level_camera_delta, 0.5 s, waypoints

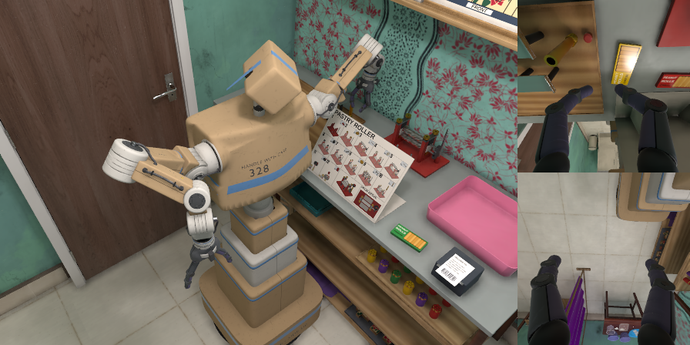R -167 1116 733, 0 100 0, 80 0 60, 126, tips 0 -74 146, 0 74 147. L 444 1197 1680, -21 97 -15, 59 0 -80, 33, tips 0 25 146, 0 -24 146. Base. Camera 1345, -1 69 72, 100 2 0

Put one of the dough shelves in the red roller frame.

R498500502500500500500 L498500502500502499501t500500500i500499500 B421493501
